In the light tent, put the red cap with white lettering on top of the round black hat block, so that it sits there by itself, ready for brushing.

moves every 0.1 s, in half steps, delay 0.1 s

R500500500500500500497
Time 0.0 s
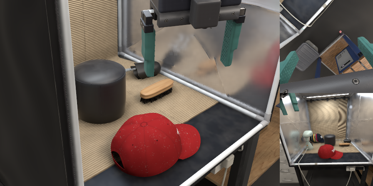C531 R519561369502599512597496523110e588456269

R501506508502498502500
R502518522504494502490
R503536544507488505500
R503554566511482507500
R505550566511484507500
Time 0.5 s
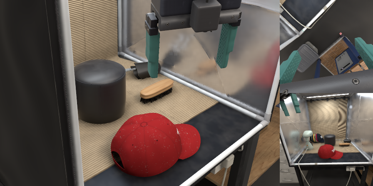C531 R519564372500599514597496526100e585456270

R503534544
hold
R500502504502498502500
hold
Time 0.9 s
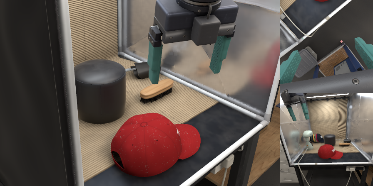C531 R520570381496598518595498532100e575456271

hold
hold
R500500500
Re504500504
hold
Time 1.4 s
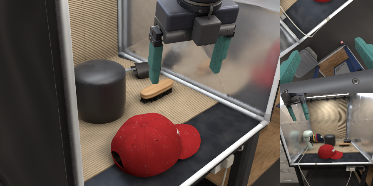C531 R520570381495598519594498533100e576456271

Re509500507
hold
Re513500509
Re517500512
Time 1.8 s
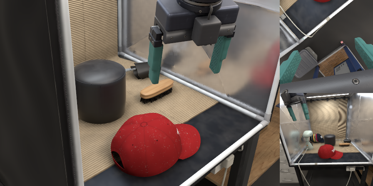C531 R520570381495598519594498533100e576456272

Re526502515
Re532502519
R500500500e539502524
Re545504529
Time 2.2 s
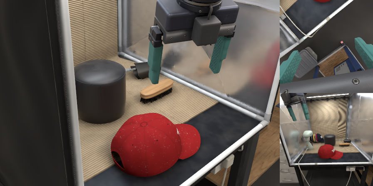C531 R520570381495598519594498533100e582456275

Re552506533
Re554508537
Re556510538
Re557512540
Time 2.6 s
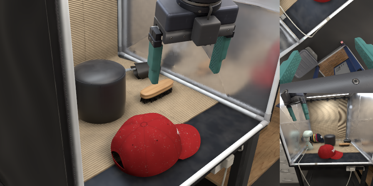C531 R520570381495598519594498533100e588457279

Re557512540
Re557514542
Re557516544
Re557518544
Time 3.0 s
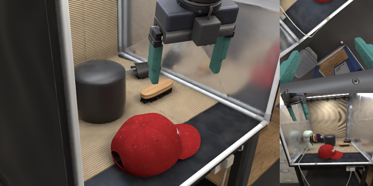C531 R520570381495598519594498533100e598459285

Re557520546
Re555522546
Re555524548
Re554526551
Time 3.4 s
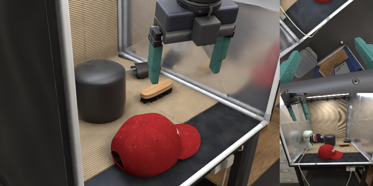C531 R520570381496598519594498533100e609463294

Re554528551
R501506508502498500492e550532555
R502532540506490503500e541534564
R504558574513480509484
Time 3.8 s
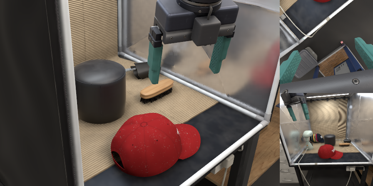C531 R520571381495598519594498533100e618468303

R507578602517472512500
R510582612519472512500
R512582615517476510500
R514578617513480509500
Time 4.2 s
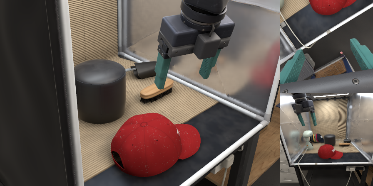C531 R521581395488596526589500545084e622474314

R517576619511484507500
R519576619511486507500
R514582613509488505500
R511588605506492503500e504570592
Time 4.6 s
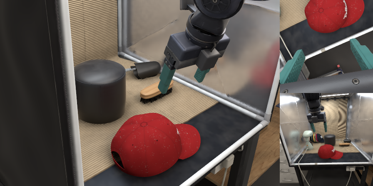C531 R523594414481593530584500554084e626485331

R504590592e491564585
R500586576e484556574
R498570557e484544558
R496552539
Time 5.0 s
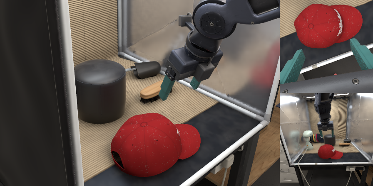C531 R524608430478592532582500557084e627496346

R498528520
hold
R500502504
hold
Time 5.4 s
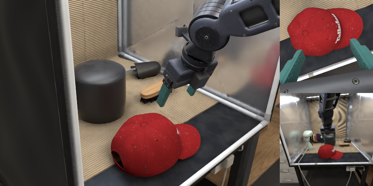C531 R524615435478592532582500557084e625500351

R500500500
hold
R498508502
R497520508
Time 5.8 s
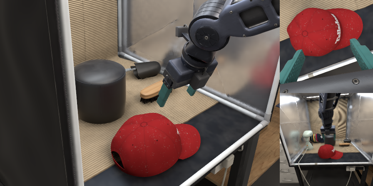C531 R524615435478592532582500557084e625500351

R492542517
R488560523
R485574528
R485578530e475544549
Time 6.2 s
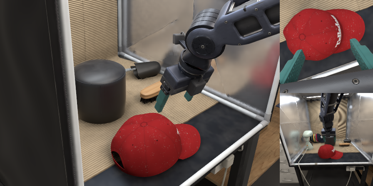C531 R522622438478592532582500557084e623504355

R485574528e475542545
R487568526e485548544
R486564524e501562546
R486562524e507566546
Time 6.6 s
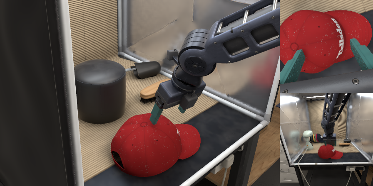C531 R520634442478592532582500557084e620511363

R486556520e500556538
R488548515500498500460e491540529
R491534511500500500460e490524519
R495522509500500500460
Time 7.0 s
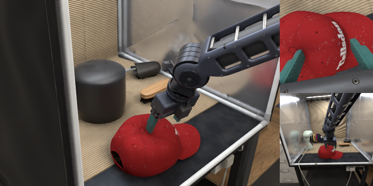C531 R518644446478592532582500557084e620522371

R496512504
R496510504502500500460e509518509
R498510502502500500490e515526510
R498510504500500500490e521532512
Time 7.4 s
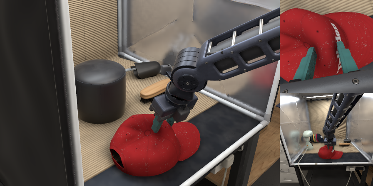C531 R517646447478592532582500557039e619523372

R498506502500500500490e517526508
R498504502500500500490e511516505
R500502500500500500490e506508501
R500500500500500500490e502502500
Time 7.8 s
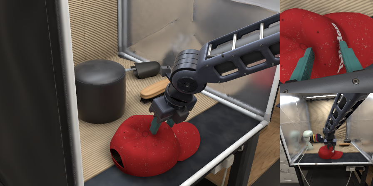C531 R517647447478592532582500557042e622528373

R500500500500500500490e502500500
R500500500500500500490
R500500500500500500490
R500500500500500500490
hold
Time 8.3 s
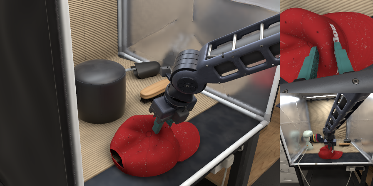C531 R517647447478592532582500557026e622528374

R500500500500500500490
R500500500500500500490
R500498500500500500492
R500498500500500500495
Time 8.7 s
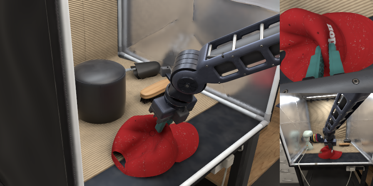C531 R517647447478592532582500557010e622528374

R500498500500500500495
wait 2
R500482500
R498462500
R496430502500500502500
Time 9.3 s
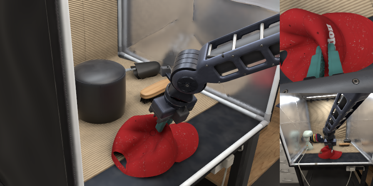C531 R517647447478592532582500557008e622528373

R494408505
R493386507
R491376509502502500500e504446463
R491378511e500448464
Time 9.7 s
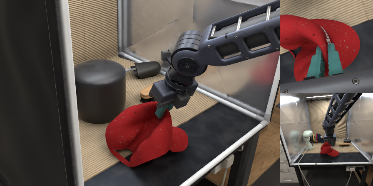C531 R516631448477592532582500557008e625521368

R489386509502502502500e499452468
R491408509
R493432507
R496460504
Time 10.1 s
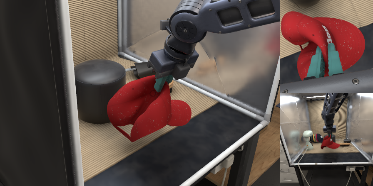C531 R515613449477591534583500556008e625514363

hold
hold
hold
hold
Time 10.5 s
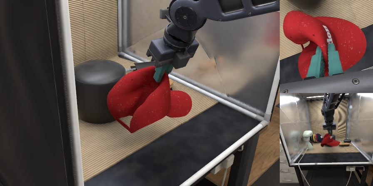C531 R514610450477591534583500556008e625514363

hold
hold
hold
hold
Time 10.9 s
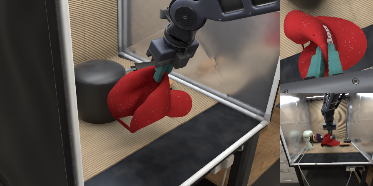C531 R514610450477591534583500556008e625514363

hold
hold
hold
hold
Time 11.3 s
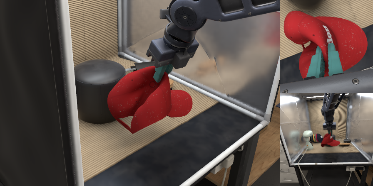C531 R514610450477591534583500556008e625514363

hold
hold
hold
hold
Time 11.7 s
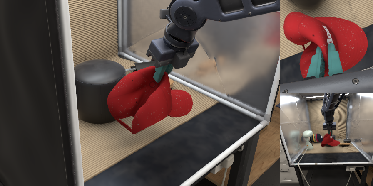C531 R514610450477591534583500556008e625514363

R495486509500502500500
R488470519
R478446539502502500500
R470432555502502502500
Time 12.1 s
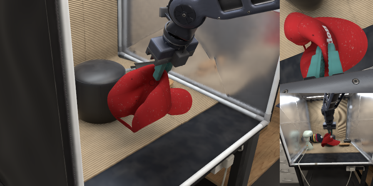C531 R513607451478591534583500555008e623513364

R456432577502502502500
R444444594502502502500
R435462607502502502500
R432478614504504502500
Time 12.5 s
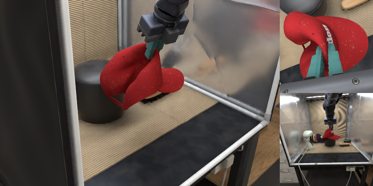C531 R506597464477591535584500554008e615518370

R430488618
R430496618e398564559
R434506616502504502500e393568556
R437514607
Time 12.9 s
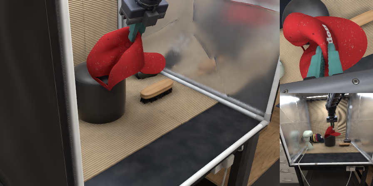C531 R496595481477591536585500553008e603526378

R447532590
R459552571
R474570543
R486580520
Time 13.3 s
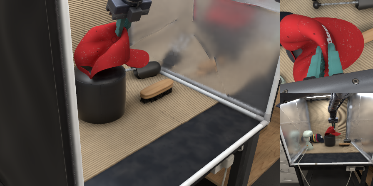C531 R487599497477590536585501552008e587538386

R488574501502500500500
R483564492
R474550485
R468542479
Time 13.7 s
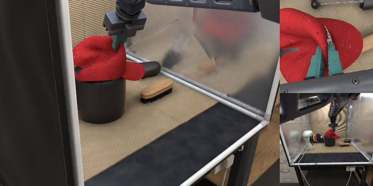C531 R484612499477590537586500552008e585545389

R467536477e491518507
R470530481e495524509
R478520486e499522508
Re500514504
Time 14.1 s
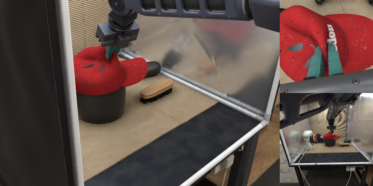C531 R479618496477590537586500552008e583547390

hold
hold
hold
R500496498500500500532
R502494498500500500540
